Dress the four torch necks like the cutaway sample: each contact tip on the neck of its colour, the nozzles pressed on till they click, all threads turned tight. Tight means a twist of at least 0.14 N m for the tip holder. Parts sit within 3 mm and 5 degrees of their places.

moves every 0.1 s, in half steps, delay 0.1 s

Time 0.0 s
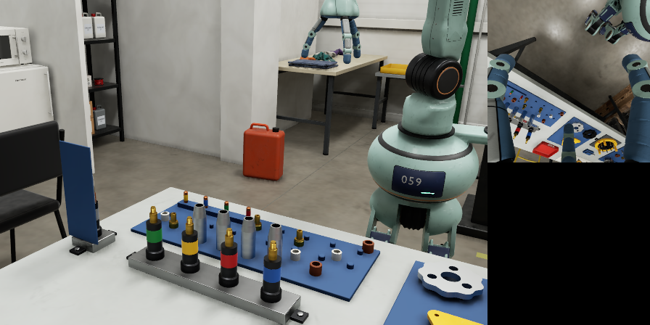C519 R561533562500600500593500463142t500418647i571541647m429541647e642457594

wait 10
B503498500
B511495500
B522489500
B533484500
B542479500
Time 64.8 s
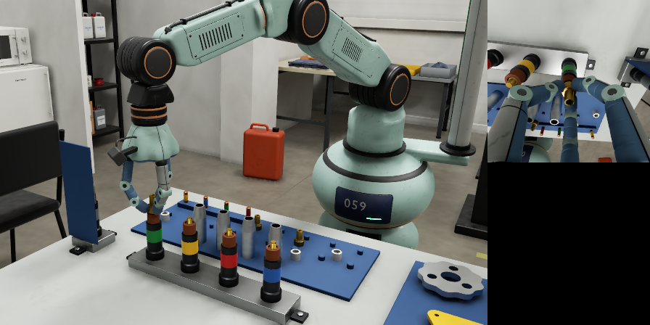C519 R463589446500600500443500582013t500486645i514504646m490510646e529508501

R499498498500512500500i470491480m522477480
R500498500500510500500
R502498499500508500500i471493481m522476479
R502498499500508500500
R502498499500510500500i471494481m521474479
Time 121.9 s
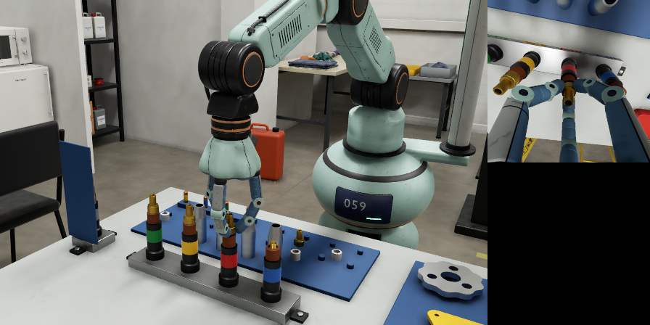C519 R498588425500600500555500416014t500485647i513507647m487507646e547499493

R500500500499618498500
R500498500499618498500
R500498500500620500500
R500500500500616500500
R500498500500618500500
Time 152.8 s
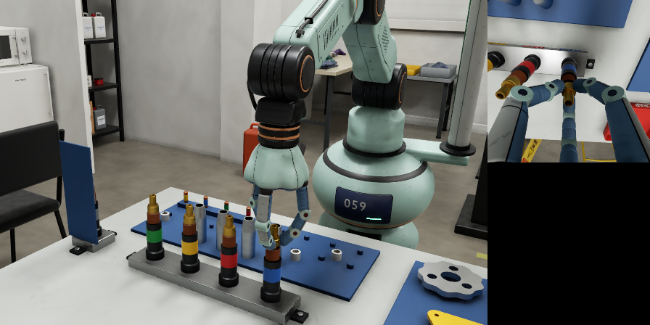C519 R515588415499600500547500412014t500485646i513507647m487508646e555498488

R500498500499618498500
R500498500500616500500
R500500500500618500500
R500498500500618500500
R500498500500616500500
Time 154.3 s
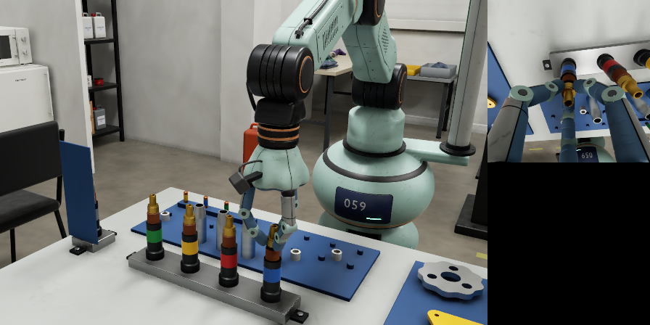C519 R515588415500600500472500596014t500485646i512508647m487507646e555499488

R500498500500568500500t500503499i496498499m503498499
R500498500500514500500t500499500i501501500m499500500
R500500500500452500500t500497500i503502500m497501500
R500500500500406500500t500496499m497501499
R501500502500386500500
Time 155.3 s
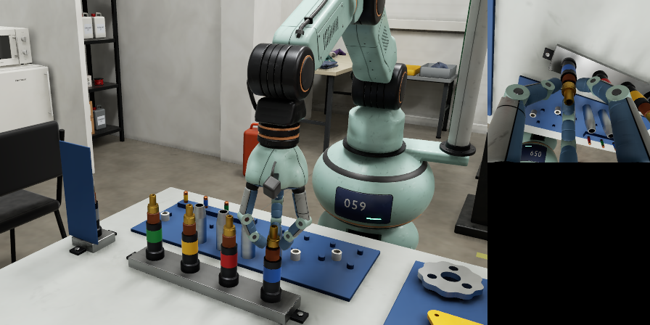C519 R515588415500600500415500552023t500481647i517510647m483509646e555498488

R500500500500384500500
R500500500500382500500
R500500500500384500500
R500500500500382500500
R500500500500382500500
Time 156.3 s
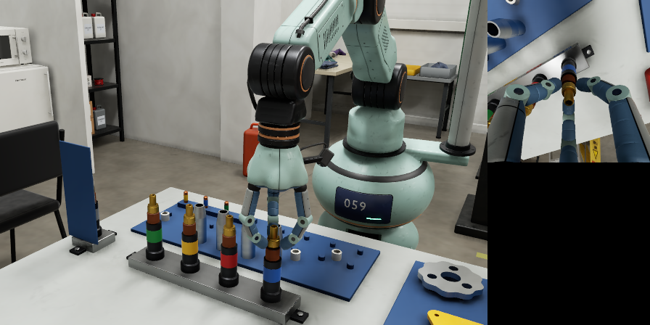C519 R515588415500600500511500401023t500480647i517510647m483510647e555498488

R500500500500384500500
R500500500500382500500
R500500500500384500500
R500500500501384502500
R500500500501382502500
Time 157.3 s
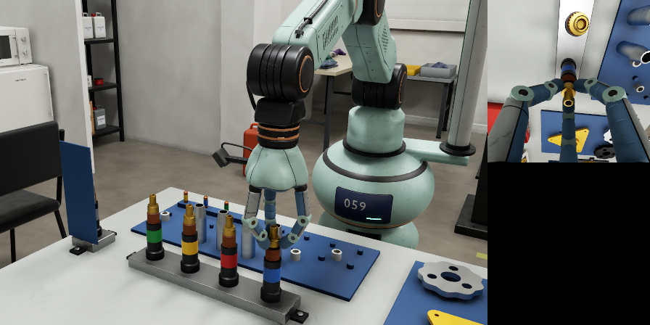C519 R515588415500600500574500567017t500484648i513509647m485508647e555499488

Rt500510495i490493493m511494494
Rm510495495
R500498500500510500500m509495496
R500498500500550500500i491493495
R500498500500594500500
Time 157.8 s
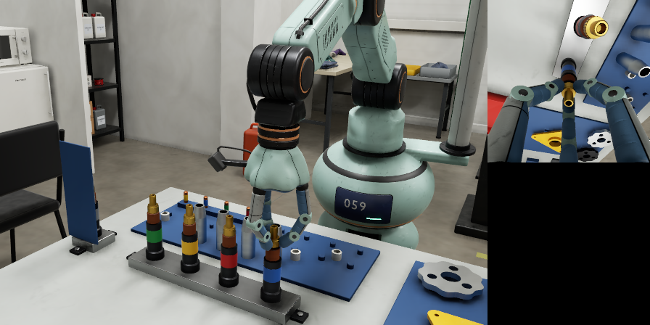C519 R515588415500600501568500573014t500485647i513508646m487508646e555499488

R500498500498614501500i489493494m509494495
R500500500500618500500t500511495i487493493m510493494
R501500502500618500500t500512494i486492492m511492493
R500498500500618500500
R500498500500616500500m511492493
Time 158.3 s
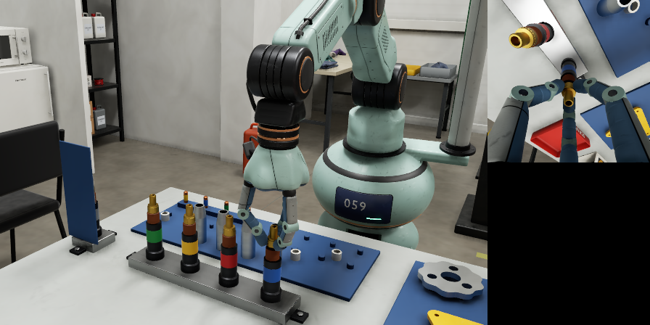C519 R515588415500600500598500481014t500485647i513508647m487508646e555499488

R500500500500618500500
R500498500500618500500
R500498500500616500500
R500498500499616498500
R500498500499618498500
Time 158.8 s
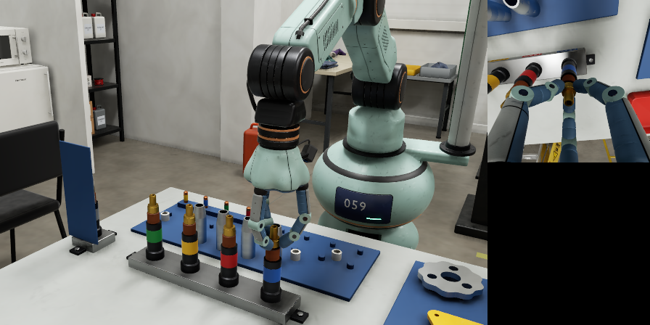C519 R515588415500600500526500404014t500485647i513508647m488508646e555499488

R500498500500618500500
R500498500500618500500
R500498500500616500500
R500498500500616500500i486492492m510491494
R500498500500616500500
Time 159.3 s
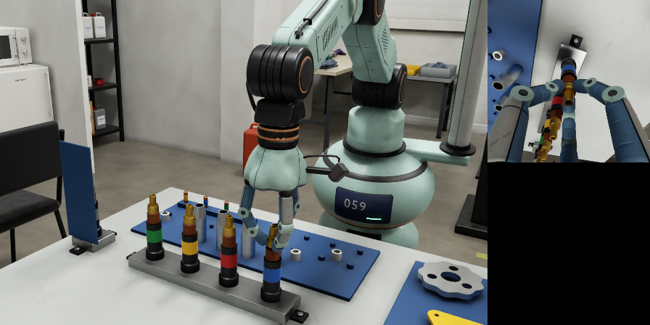C519 R515588415500600500424500434014t500485647i513508647m487508646e554499488

R500498500500618500500
R500500500500620500500
R500498500500616500500
R501498502500616500500
R500498500500618500500
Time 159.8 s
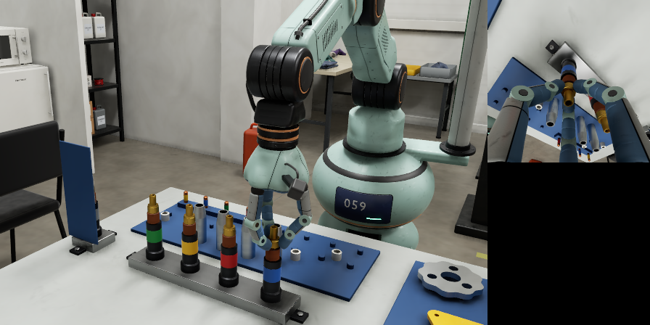C519 R515588415500600500408500538014t500485647i512508647m487507646e554499488

R500498500500616500500
R501498502500618500500
R501498502500618500500
R500498500500610500500t500509496i490493494m509494495
R500498500501566502500t500503499i496498499m503498499
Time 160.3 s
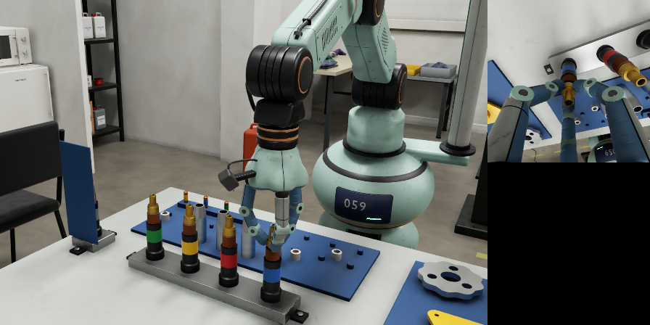C519 R515588415500600500495500600014t500485647i513508647m487507646e554499488

R500498500501514502500t500499500i501501500m499500500
R500500500500454500500t500497500i503502500m497501500
R500500500500406500500t500496499i503502499m496502499
R500500500500386500500
R500500500500384500500t500498500i502501500m499501500
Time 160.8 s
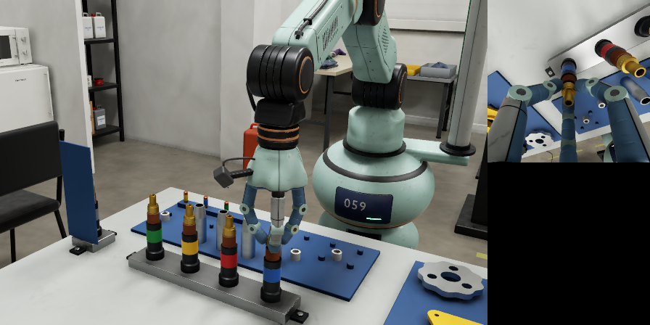C519 R515588415500600500487500599020t500482647i515510647m484509646e554499488

R501500502500382500500
R501500502500384500500i501500500
R500500500500384500500
R500500500500382500500
R500500500500384500500
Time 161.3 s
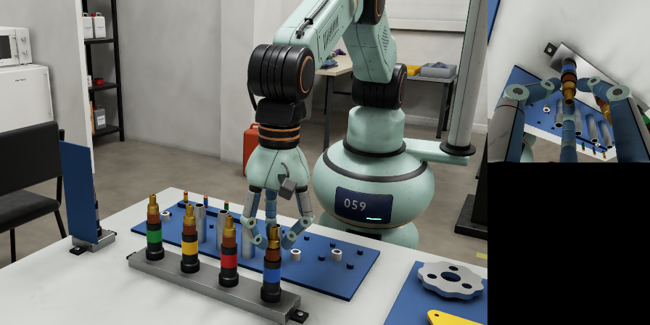C519 R515588415500600500405500532024t500480647i517510646m483510646e555498488

R500500500500382500500
R500500500500382500500
R500500500500382500500
R500500500500382500500
R500500500500382500500
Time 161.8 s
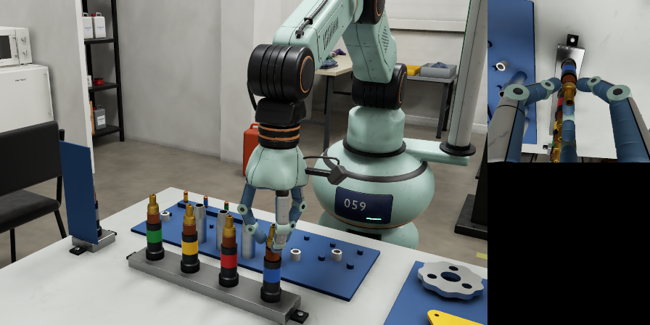C519 R515588415500600500429500429024t500480647i517510646m483510646e555498488

R500500500500384500500
R499500498501384502500
R500502500501382502500
R500502500500382500500
R500500500500382500500
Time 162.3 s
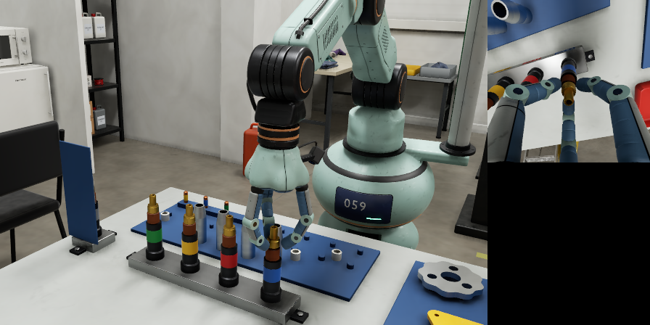C519 R515588415500600500533500405024t500480647i517510646m483510646e555498488

R500498500500384500500
R500500500500382500500
R500500500500382500500
R500500500500382500500
R500500500500384500500t500506500i496497500m504498500
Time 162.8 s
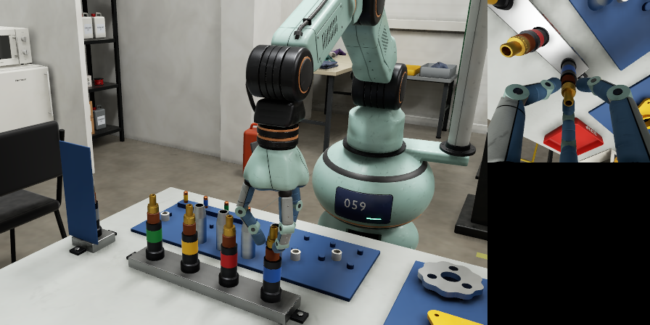C519 R515588415500600500599500488024t500480647i517510646m483510646e554499488

R500500500498384501500
R500500500498392501500t500506500m504498500
R500500500500432500500t500500499m500501500
Rt500505497i495497497m505497497
R500500500500496500500t500509495i490494494m510494494
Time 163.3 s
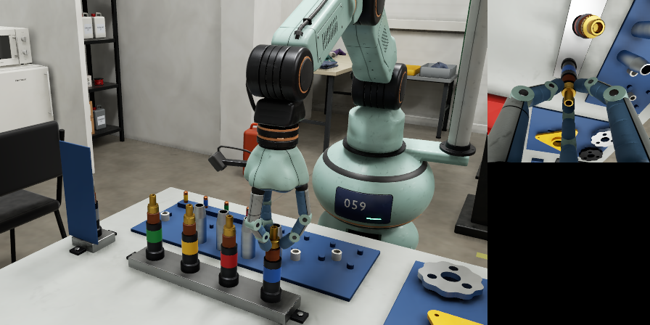C519 R515588415500600500567500574017t500484647i514508647m485508647e554499488

Rt500511496i489493494m512493494
Rt500510496
R501498502500510500500t500512495i487492493m514492493
R501498502500550500500t500518490i479487486m521488486
R500498500500594500500t500521488i476486483m525486483
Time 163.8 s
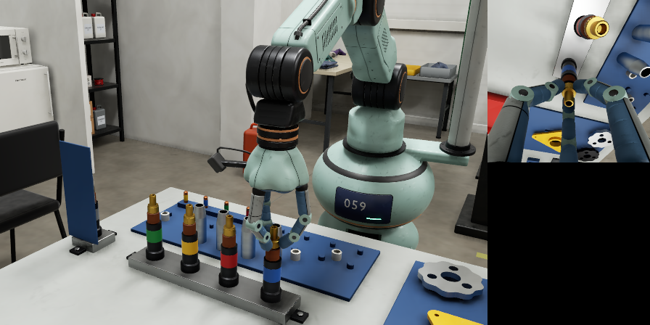C519 R515588415500600500568500573014t500485647i513508646m487508646e554499488

R500498500500614500500t500523486i474486481m526485481
R501498502500618500500
R501498502500616500500m525484481
R500498500500616500500
R500498500502618499500
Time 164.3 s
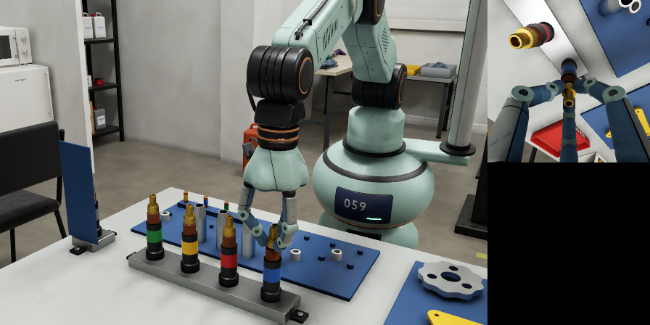C519 R515589415500600500598500482013t500486646i513507646m488508646e555498488

R502498499502616499500
R502498499500618500500
R500498500500618500500
R500498500500618500500
R500498500500620500500
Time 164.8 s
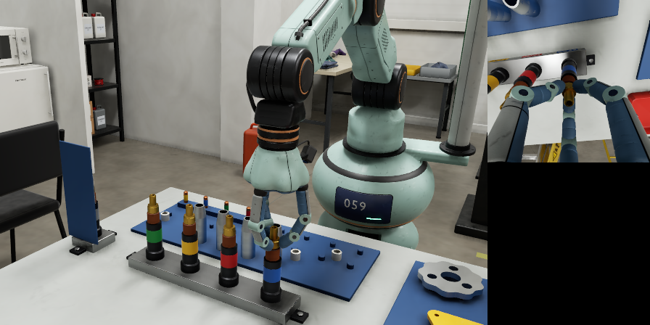C519 R515589415500600500527500404013t500486646i513507646m488508646e554499488

R500498500500618500500
R500498500500618500500
R500498500500618500500
R500498500500616500500
R500498500500618500500
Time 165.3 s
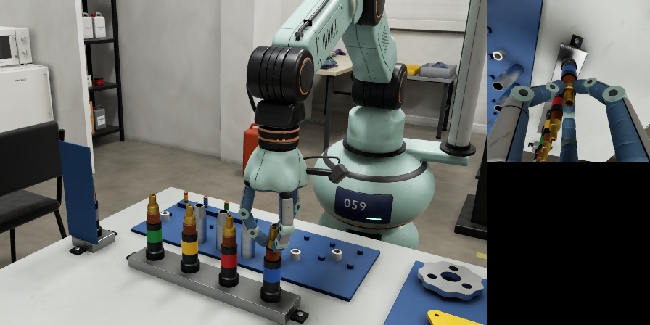C519 R515589415500600500425500434013t500486646i513507646m488508646e554499488

R500498500498616501500
R500498500498618501500
R500498500500616500500
R500498500500618500500m525483480
R500498500500618500500
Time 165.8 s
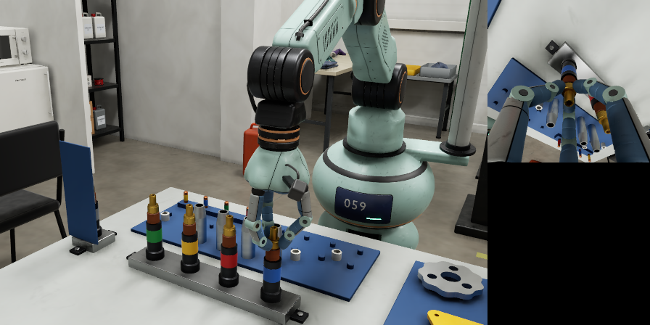C519 R515589415500600500408500539013t500486646i513507646m488508646e555499488

R500498500500618500500
R500498500500616500500
R500498500500618500500
R501498502500608500500t500517491i479489487m520487487
R501498502500568500500t500506497i492496496m507495496
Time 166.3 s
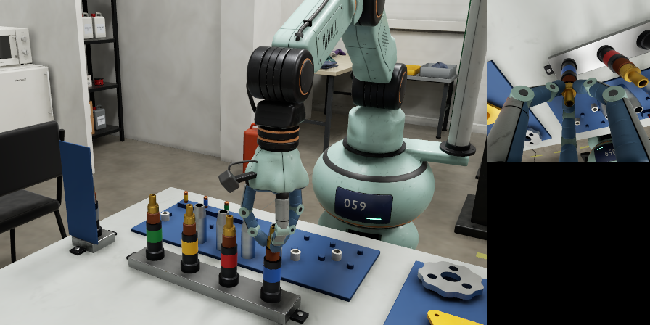C519 R515589415500600500494500600013t500486646i513507646m487507646e554499488

R501498502500516500500t500499500i501500500m499500500
R500498500500454500500t500497500i503502500m497502500
R500498500500408500500t500497500
R500500500500388500500
R500500500500384500500
